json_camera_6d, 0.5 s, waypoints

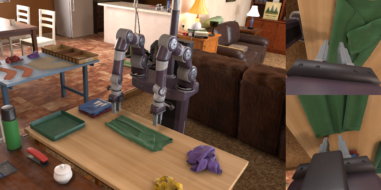R -178 104 1816, -5 91 40, -65 28 -71, 28. L 87 172 1685, -5 92 40, -65 27 -71, 29. Base. Camera 1711, 5 -91 -40
{"right": {"position": [-0.178, 0.104, 1.816], "rotation": [0.760, 0.299, -0.577, -0.647, 0.277, -0.710], "gripper": 0.028}, "left": {"position": [0.087, 0.172, 1.685], "rotation": [0.755, 0.297, -0.585, -0.654, 0.270, -0.706], "gripper": 0.029}, "base": [0.000, 0.000, 0.000]}

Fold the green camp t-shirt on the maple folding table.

{"right": {"position": [-0.169, 0.098, 1.828], "rotation": [0.432, 0.381, -0.817, -0.901, 0.135, -0.413], "gripper": 0.031}, "left": {"position": [0.001, 0.154, 1.700], "rotation": [0.426, 0.384, -0.819, -0.903, 0.129, -0.410], "gripper": 0.032}, "base": [0.000, 0.000, 0.000]}
